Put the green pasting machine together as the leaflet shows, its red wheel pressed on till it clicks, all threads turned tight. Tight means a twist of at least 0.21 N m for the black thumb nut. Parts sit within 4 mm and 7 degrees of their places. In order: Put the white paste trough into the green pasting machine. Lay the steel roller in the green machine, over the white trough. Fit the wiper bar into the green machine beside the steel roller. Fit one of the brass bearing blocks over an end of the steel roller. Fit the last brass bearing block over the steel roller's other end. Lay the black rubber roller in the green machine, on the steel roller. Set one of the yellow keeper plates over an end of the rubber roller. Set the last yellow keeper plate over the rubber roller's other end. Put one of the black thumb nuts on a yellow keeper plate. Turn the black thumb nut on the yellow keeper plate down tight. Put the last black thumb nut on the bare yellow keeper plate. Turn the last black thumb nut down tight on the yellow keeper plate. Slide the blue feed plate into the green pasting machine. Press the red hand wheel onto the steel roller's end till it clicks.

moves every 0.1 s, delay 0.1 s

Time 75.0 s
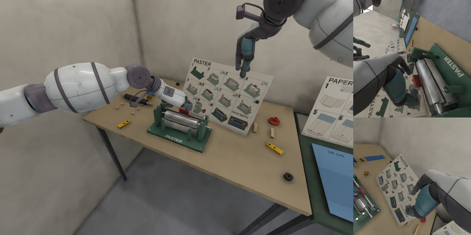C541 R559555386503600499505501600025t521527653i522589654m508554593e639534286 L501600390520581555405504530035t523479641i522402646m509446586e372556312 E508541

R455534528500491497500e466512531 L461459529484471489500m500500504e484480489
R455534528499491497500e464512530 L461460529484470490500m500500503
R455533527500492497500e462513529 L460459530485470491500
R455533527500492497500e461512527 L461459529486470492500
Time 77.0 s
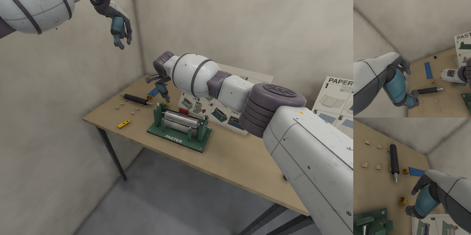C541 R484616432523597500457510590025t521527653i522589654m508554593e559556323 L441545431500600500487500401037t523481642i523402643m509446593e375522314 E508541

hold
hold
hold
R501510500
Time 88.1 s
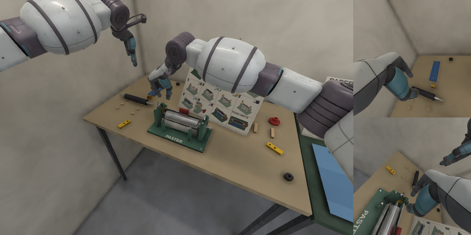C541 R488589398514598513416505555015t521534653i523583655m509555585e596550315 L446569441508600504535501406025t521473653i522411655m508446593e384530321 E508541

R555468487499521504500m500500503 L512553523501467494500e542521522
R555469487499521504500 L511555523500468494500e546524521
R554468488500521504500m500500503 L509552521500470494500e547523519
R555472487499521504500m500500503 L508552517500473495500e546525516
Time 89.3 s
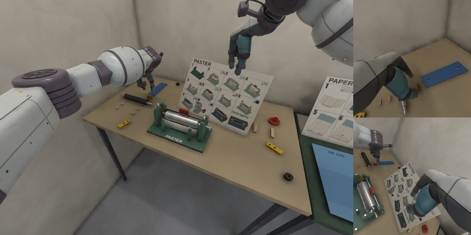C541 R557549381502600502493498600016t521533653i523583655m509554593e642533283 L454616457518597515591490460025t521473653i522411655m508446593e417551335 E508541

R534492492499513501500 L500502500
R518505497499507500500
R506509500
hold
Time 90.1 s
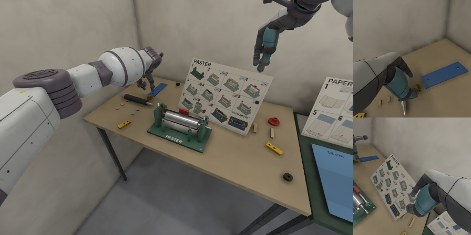C541 R572545377500600500513500599016t521533653i523583655m509554593e648533276 L454617457518597515591490459025t521473653i522411655m508446593e417552335 E508541

L502512499
L503523497499500500500
L503528497
L501524499
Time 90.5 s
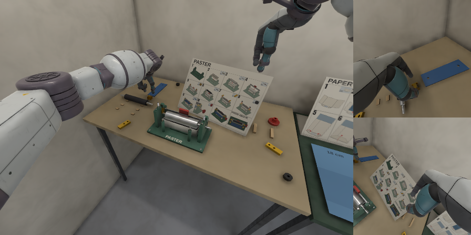C541 R572545377500600500513500599016t521533653i523583655m509554593e648533276 L454621457518597515591490460025t521473653i522411655m508446593e418554335 E508541

L501518500
L500513500
hold
L500502500
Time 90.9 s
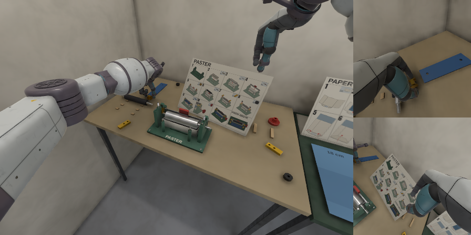C541 R572545377500600500513500599016t521533653i523583655m509554593e648533276 L455630457518597514591489460025t521473653i522411655m508446593e420558335 E508541

hold
hold
Lt500496500i500505500
Lt500494500i500506500
Li501506500
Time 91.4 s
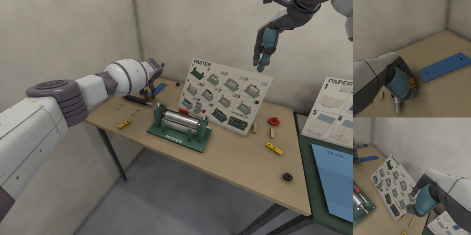C541 R572545377500600500513500599016t521533653i523583655m509554593e648533276 L455630457518597515591490460024t522473653i522411655m508446593e420559335 E508541

Lt500495500i501506500
Lt500496500i501506500
Lt499496500i500506500
Lt499496500i500506500
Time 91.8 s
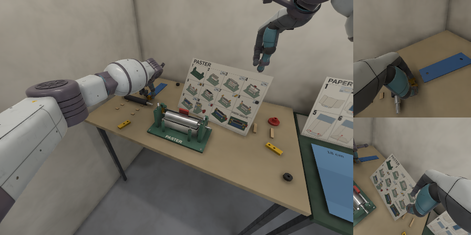C541 R572545377500600500513500599016t521533653i523583655m509554593e648533276 L455630457518597515591490460013t522466653i523419655m509446593e420559335 E508541

Lt500499500i500502500
Lt501494498i501507498m500500499
Lt502487497i502513496m500500496
Lt502482495i503518494
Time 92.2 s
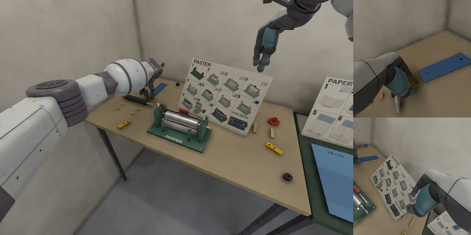C541 R572545377500600500513500599016t521533653i523583655m509554593e648533276 L455630457518597515591490460010t521465653i523422655m509446593e420559335 E508541

Lm500500496
L500494500t502482495i503518494m500500496
L500485500m500500496
L501474499500501500500m500500496e492485501
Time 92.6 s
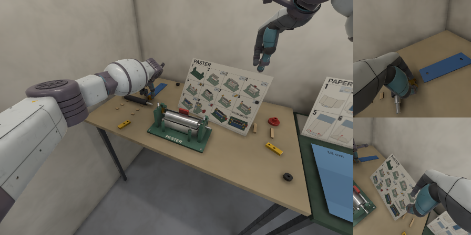C541 R572546377500600500513500599016t521533653i523583655m509554593e648533276 L455630457518597514591490460008t521463653i524423655m509446588e420558335 E508541

Re500498499 L502468497500503501500e489482501
L509467490501511503500m500500496e479483497
L520472479501524505500e467484493
L529480471501533507500m500500496
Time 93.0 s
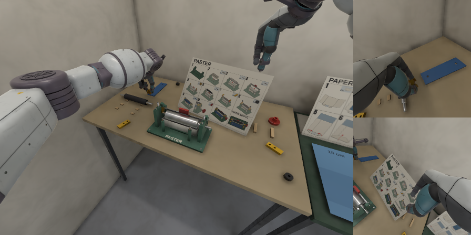C541 R572545377500600500513500599016t521533653i523583655m509554593e648531276 L456617454517598514588492453008t521463653i524423655m509446584e414551334 E508541

R500500500500501500500 L531486467501537508500
L533487467501538507500m500499498
L533488467500538507500e473490489
L533488467499538506500e477488490
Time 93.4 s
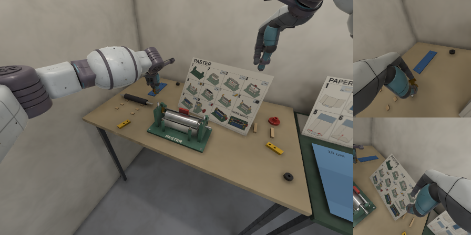C541 R572544377500600500514500599016t521533653i523583655m509554593e648531276 L469609441511599509553502416008t521463653i524423655m509445580e399547329 E508541

L533488467499538505500e482490492
L532488467498538505500e484492492
L532488467498538505500e488492494
L532489467497538504500e492492496
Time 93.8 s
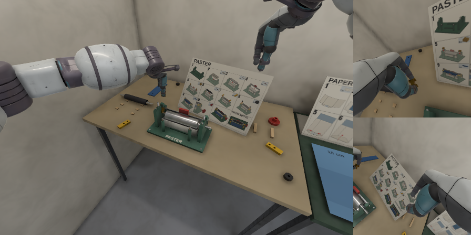C541 R572545377500600500514500599016t521533653i523583655m509554593e648531276 L483604427504600504500504400009t521463653i524423655m509445579e391542326 E508541

R500500500 L533488468496538503500e498493499
L533487468496538503500e502495501
L533487468495538503500e508497504
L533488468494538503500e514499507
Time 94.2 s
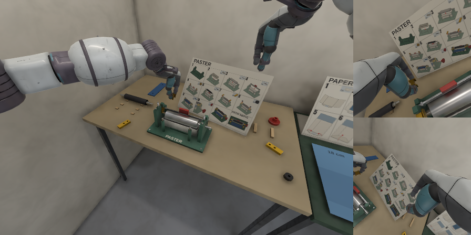C541 R572545377500600500514500599016t521533653i523583655m509554593e648531276 L497599413498600499447498415009t521463653i524423655m509445579e390539325 E508541

L534488468494538502500e519502509
L534488468493538501500e526505512
L534488468492538501500e531505513
L533489468492538501500e536506514
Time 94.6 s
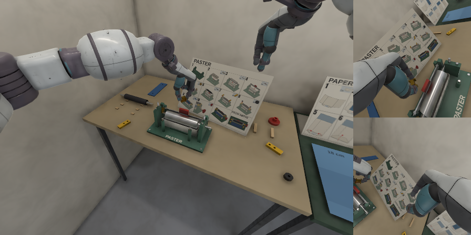C541 R572545377500600500514500599016t521533653i523583655m509554593e648531276 L510594399492600495410490456009t521463653i524423655m509445579e398539329 E508541

L534488468491538501500e543506515
L534489468490537500500e548506515
L533492469491535500500e551505514
L527499474492530500500e545506510
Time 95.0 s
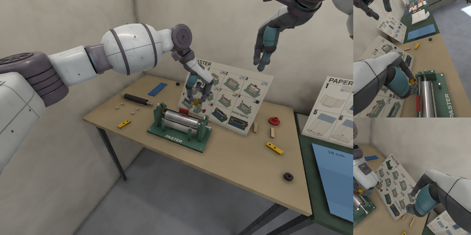C541 R572545377500600500514500599016t521533653i523583655m509554593e648531276 L524589384486599490401487512009t521463653i524423655m509445579e414541335 E508541

L520509480494522501500
L512516489496513501500
L505519496
L501515499499501500500
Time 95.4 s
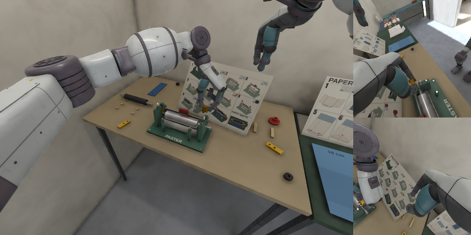C541 R572545377500600500514500599016t521533653i523583655m509554593e647531276 L532592376482598487411489545009t521463653i524423655m509445579e429545338 E508541

hold
L500501500
Lt504482495
hold
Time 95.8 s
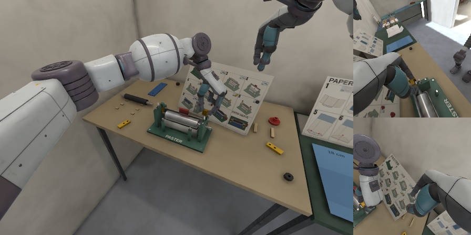C541 R572545377500600500514500599016t521533653i523583655m509554593e648531276 L533596376482597487412490546009t521463653i524423655m509445579e430547338 E508541

hold
hold
hold
L500501499499497499500
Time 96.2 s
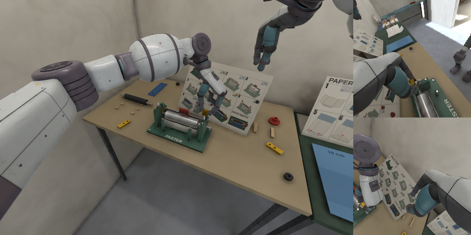C541 R572545377500600500514500599016t521533653i523583655m509554593e648531276 L533596376482597487412490546009t522463653i524423655m509445579e430547338 E508541

L500503498498495498500
L500505499499496498500
L500506500
L500508500
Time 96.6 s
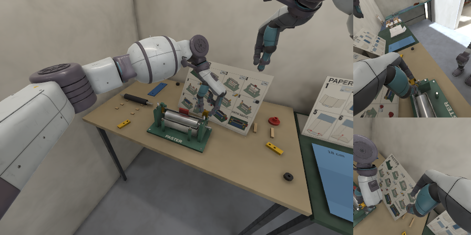C541 R572545377500600500514500599016t521533653i523583655m509554593e648531276 L533597375484598485409492541009t522463653i524423655m509445579e428549337 E508541

L501508499
L501508500
L500507500e500501500
L500505500e500499500
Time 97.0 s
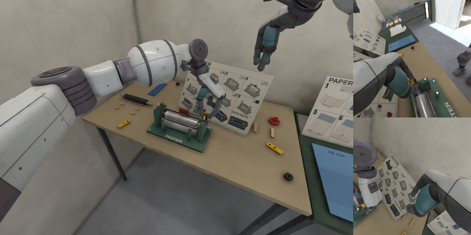C541 R572545377500600500514500599016t521533653i523583655m509554593e648531276 L533600375484598484409492541009t522463653i524423655m509445579e427551337 E508541

hold
hold
hold
L499506500
